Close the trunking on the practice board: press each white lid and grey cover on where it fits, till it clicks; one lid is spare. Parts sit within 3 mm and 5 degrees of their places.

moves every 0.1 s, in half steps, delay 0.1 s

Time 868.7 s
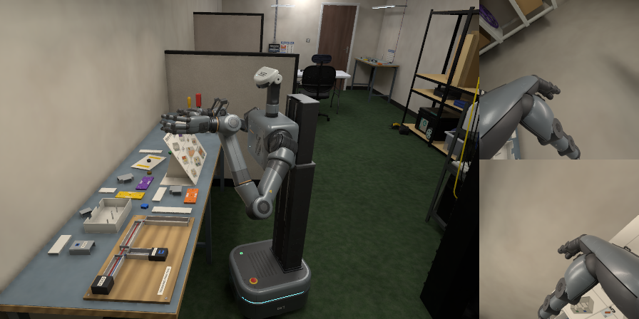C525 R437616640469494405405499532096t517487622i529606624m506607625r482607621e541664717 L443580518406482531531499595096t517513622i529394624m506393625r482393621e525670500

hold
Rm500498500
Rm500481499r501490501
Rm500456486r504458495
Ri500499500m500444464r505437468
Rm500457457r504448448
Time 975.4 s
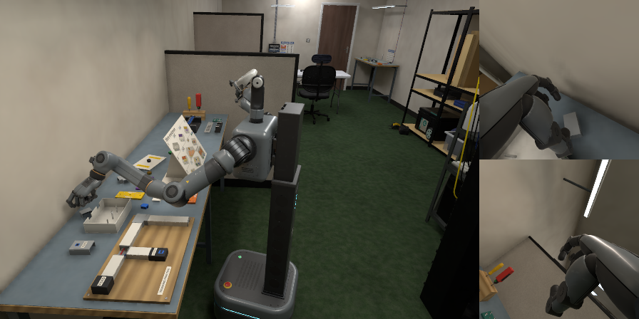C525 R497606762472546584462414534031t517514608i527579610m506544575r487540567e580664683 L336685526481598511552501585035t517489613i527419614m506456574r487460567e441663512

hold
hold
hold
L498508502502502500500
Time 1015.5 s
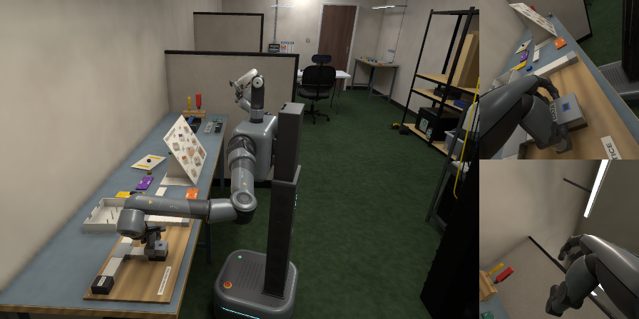C525 R497606762472546584462414534031t517514608i527579610m506544575r487540567e580664683 L429688461513599501513499401027t518483609i527424609m506455563r486458557e507643461

hold
L500500500500502500500
hold
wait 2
L500500500502500500500
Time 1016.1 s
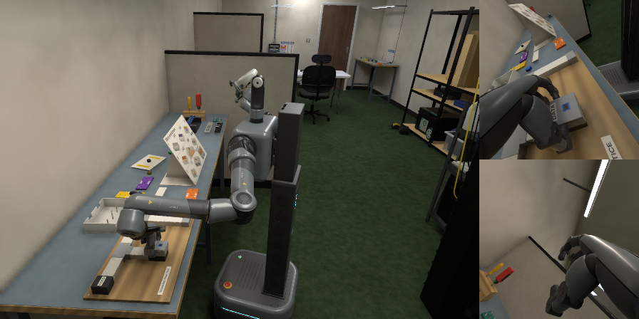C525 R497606762472546584462414534031t517514608i527579610m506544575r487540567e580664683 L429688461513599501513499401027t518483609i527424609m506455563r486458557e507643461

L498504500
L498508500
L500510500
L500510500t504472489i498526486
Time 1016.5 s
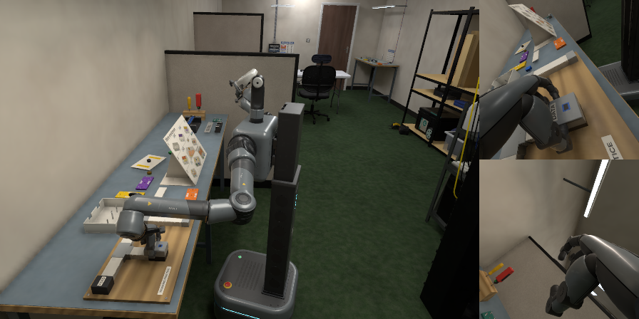C525 R497606762472546584462414534031t517514608i527579610m506544575r487540567e580664683 L429689462514599502512500401027t518483609i527424609m506455563r486458557e506643461

L500510500
L500510500
L500510500
L500512500
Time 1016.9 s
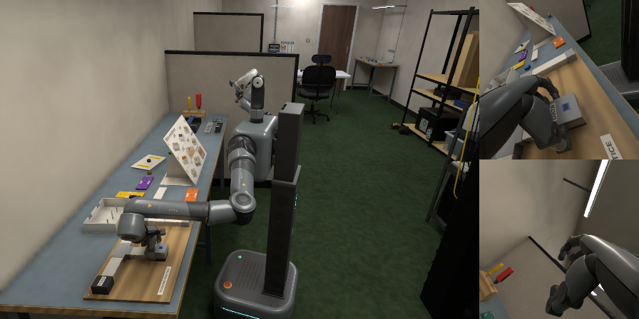C525 R497606762472546584462414534031t517514608i527579610m506544575r487540567e580664683 L429691461514599502512500401027t518483609i527424609m506455563r486458557e506644461

L500512500
L498510500
L498508500
L500510500
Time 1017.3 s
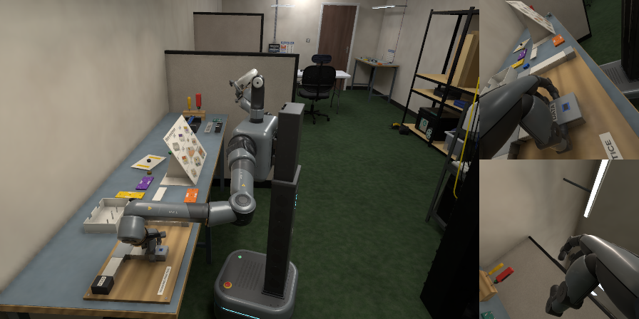C525 R497606762472546584462414534031t517514608i527579610m506544575r487540567e580664683 L429694461514599502513500401027t518483609i527424609m506455563r486458557e506645461

L500512500
L498512500
L498516500
L500520500t503472490i498526487
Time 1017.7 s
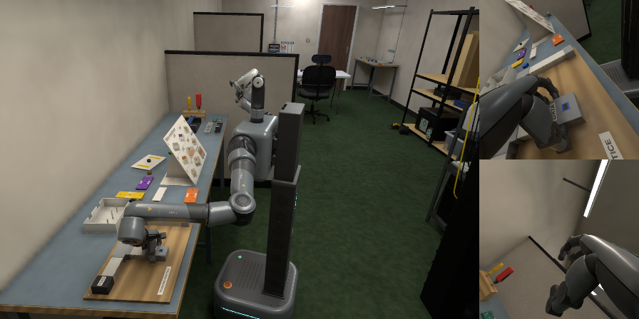C525 R497606762472546584462414534031t517514608i527579610m506544575r487540567e580664683 L429695461513599502512500401027t518483609i527424609m506455563r486458557e506645461

L498524500
L498526500
L498530500
L498536498e500502500
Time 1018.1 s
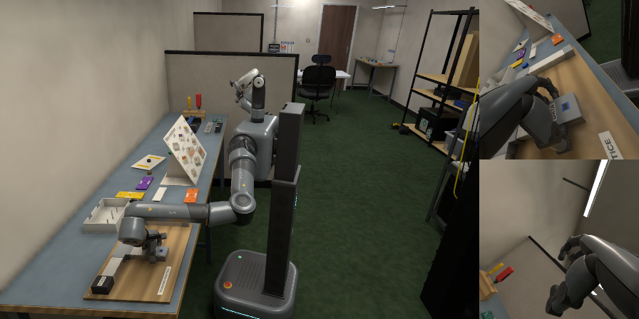C525 R497606762472546584463414534031t517514608i527579610m506544575r487540567e580664683 L429695461513599501512500401027t518483608i527424608m506455563r486458557e506645461

L500540498
L498504498
hold
L496506499
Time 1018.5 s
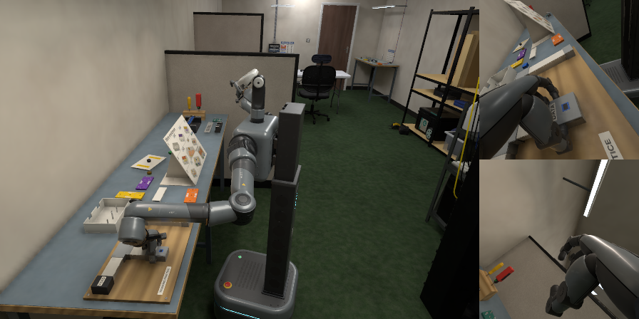C525 R497606762472546584462414534031t517514608i527579610m506544575r487540567e580664683 L429695461514599502512500401027t518483608i527424609m506455563r486458557e506645461

hold
R496500501 L496506499
R493500497
L498502498
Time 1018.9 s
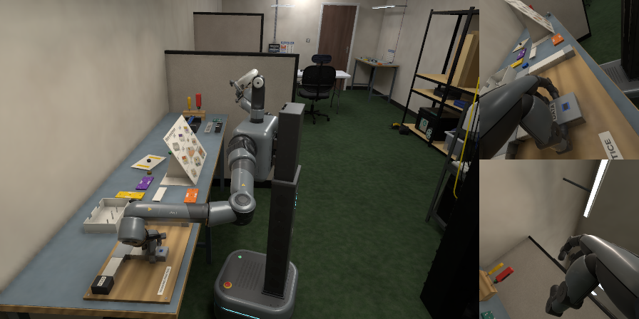C525 R497606762472546584462414534031t517514608i527579610m506544575r487540567e580664683 L429695461513599502512500401027t518483609i527424609m506455563r486458557e506644461

hold
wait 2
L500500500
hold
hold
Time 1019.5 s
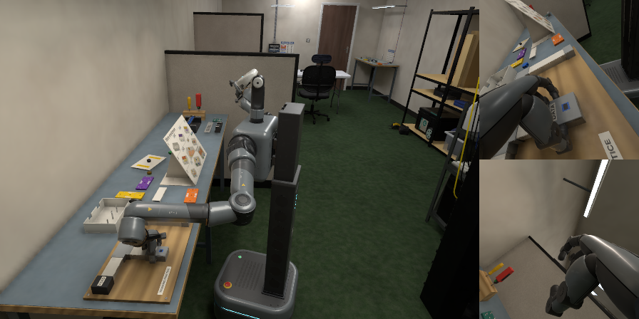C525 R497606762472546584462414534031t517514608i527579610m506544575r487540567e580664683 L429695461513599501513500401027t518483609i527424609m506455563r486458557e506644461

hold
Lt501480494i498519493
Lt500494499i499506499
Lt500501500i500499500
Lt500502500i500499500
Lt500502500i500499500
L500502500t500502501i500499502
Lt500507506i500494507m500500502r500501502
Li500494509m500502505r500501505
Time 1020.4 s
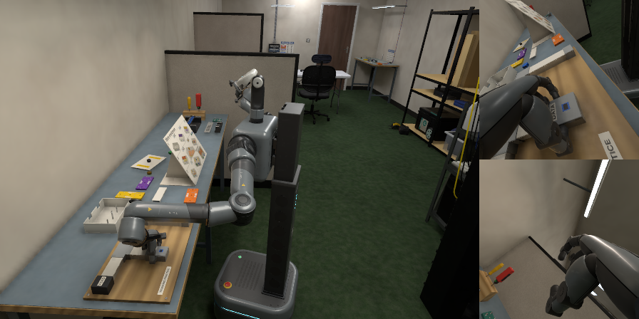C525 R496606762472546584462414534031t517514608i527579610m506544575r487540567e580664683 L429695461513599502513500401032t518486609i527421610m506455563r486458557e506644461

Lt500504504i500496505m500501510r500501505
Lt500501502i500500501m500501508r500501506
L500496500t500499501m500500506r500501505
L498480498m500499507r500501504
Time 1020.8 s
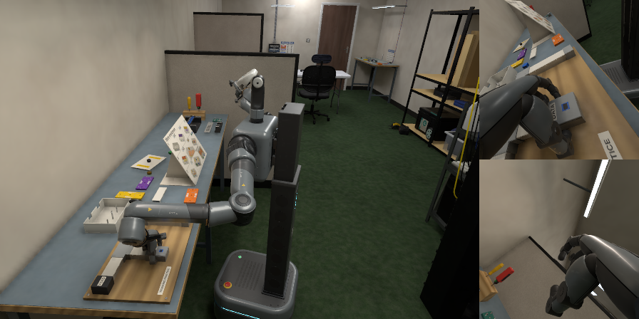C525 R496606762472546584462414534031t517514608i527579610m506544575r487540567e580664683 L429695461513599502513500401039t518492615i527416617m506457572r487459563e506644461

L494458501498498500500
R502500502 L485438509493496509500m500499501r500500501
R500500502 L476430514489490520500m500500498
L463434523483484533500
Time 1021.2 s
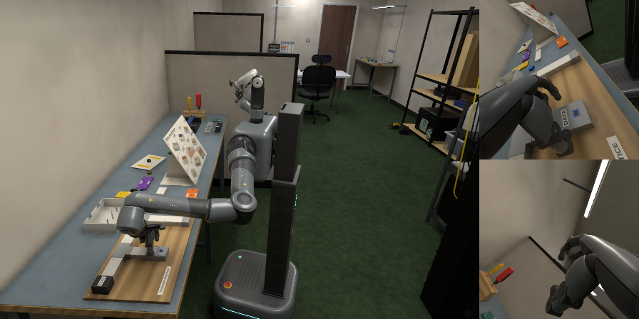C525 R497606762472546584462414534031t517514608i527579610m506544575r487540567e580664683 L427685462508600499515498401038t518491615i527416617m506456577r487460566e507643461

L450440529481482542500
L441440535482478548500e530514507
L434436538486476549500
L430432539492476548500
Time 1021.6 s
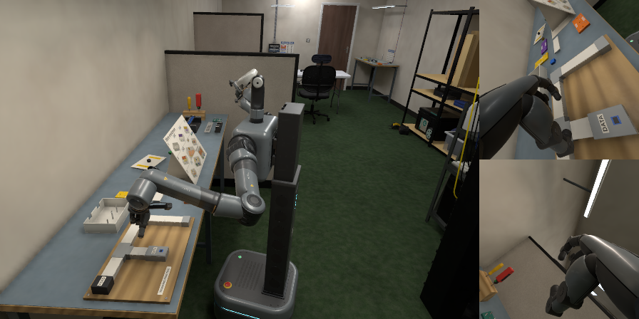C525 R496606762472546584462414534031t517514608i527579610m506544575r487540567e580664683 L415671468478596485532492405038t518491615i527416617m506456575r487460566e513645462

L430432539494476546500
L431436536497478543500
L439444533501482538500
L452458527501488530500
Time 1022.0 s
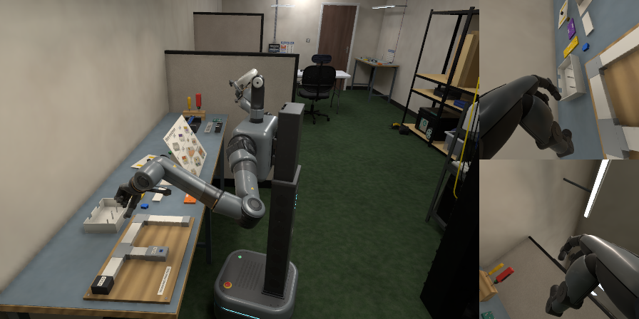C525 R496606762472546584462414534031t517514608i527579610m506544575r487540567e580664683 L399656476452584476548503412038t518491615i527416617m506456575r487460566e513649463

L467472518499492520500
L483486509500496510500
L494496503501498504500
L500500498
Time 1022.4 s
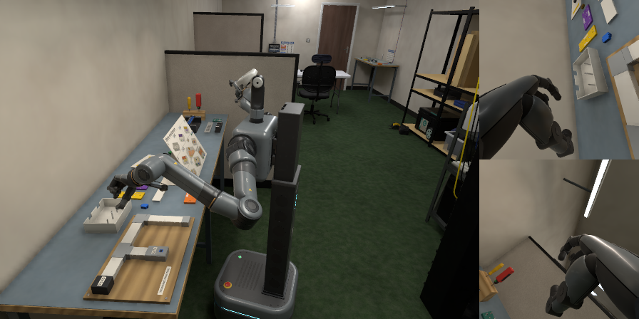C525 R496606762472546584462414534031t517514608i527579610m506544575r487540567e580664683 L393650480443578473552509415038t518491615i527416617m506456575r487460566e511650463

hold
hold
hold
hold
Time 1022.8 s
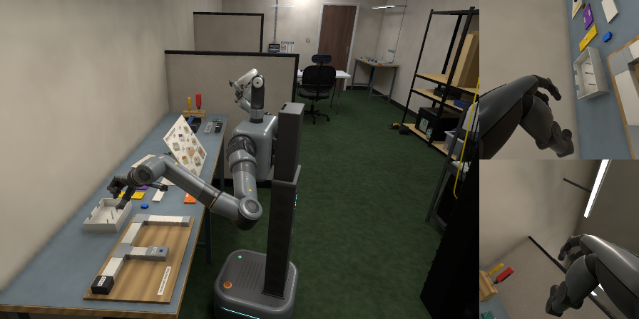C525 R496606762472546584462414534031t517514608i527579610m506544575r487540567e580664683 L393650479443577473552509415038t518491615i527416617m506456575r487460566e511651463

hold
hold
hold
hold
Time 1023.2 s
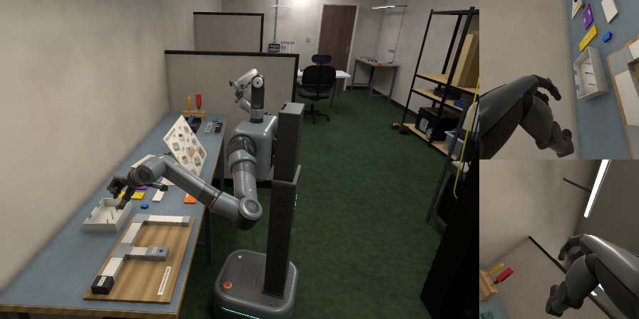C525 R496606762472546584462414534031t517514608i527579610m506544575r487540567e580664683 L393650479443577473552509415038t518491615i527416617m506456575r487460566e511651463

hold
hold
hold
hold
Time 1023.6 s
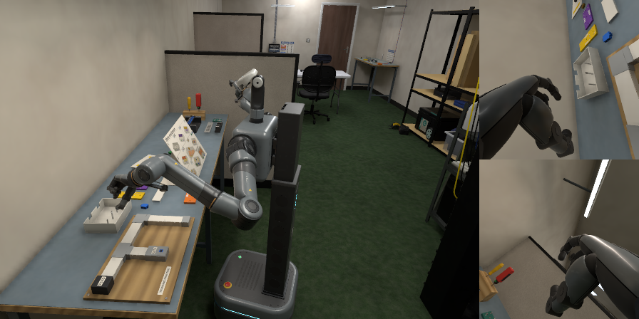C525 R496606762472546584462414534031t517514608i527579610m506544575r487540567e580664683 L393650479443577473552509415038t518491615i527416617m506456575r487460566e511651463

done
